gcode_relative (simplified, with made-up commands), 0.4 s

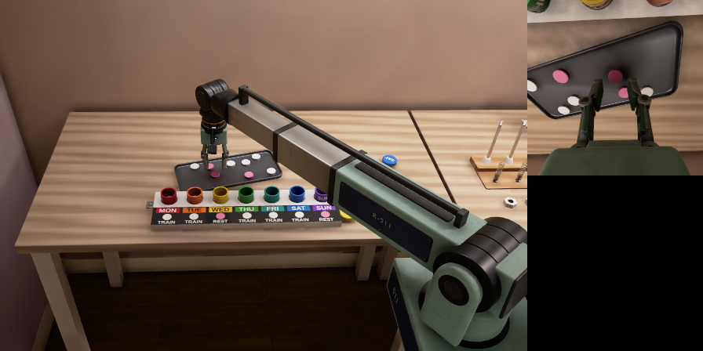R 528 -615 901, 0 0 -100, 100 2 0, 38. Base. Camera 467 568 1842, -5 -77 -64, -100 4 3

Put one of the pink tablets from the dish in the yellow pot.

G91 G1 X-0.1 Y0.0 Z-23.2
